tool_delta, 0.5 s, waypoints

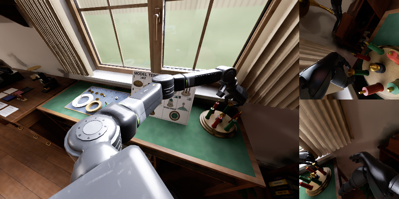R 603 384 115, -47 60 65, 83 4 56, 96, tips 15 -12 123, 21 106 124, 4 106 125, -13 107 122, -28 104 102. L 458 443 412, 19 95 26, -82 1 57, 16, tips 15 -25 124, 15 -67 125, 7 -45 65, -10 -42 58, -22 -41 53. Base. Head 54 41. Camera 582, -4 68 73, 100 5 0

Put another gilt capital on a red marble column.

R500500500 L502510470500500500508t500506500i500493500m500501508r500500504l500501504 B500500500
